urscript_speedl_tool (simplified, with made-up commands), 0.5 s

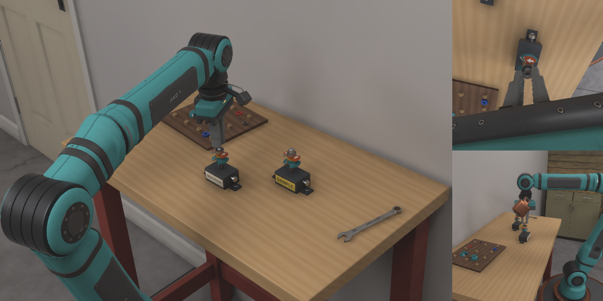R -87 840 1355, 0 100 0, -38 0 -92, 14. Camera 957, -4 54 84, 100 8 0

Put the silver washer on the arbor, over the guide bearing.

speedl(in_tool([0.001, 0.001, 0.019, 0.00, 0.00, 0.00]), a=5)
rq_move(254)
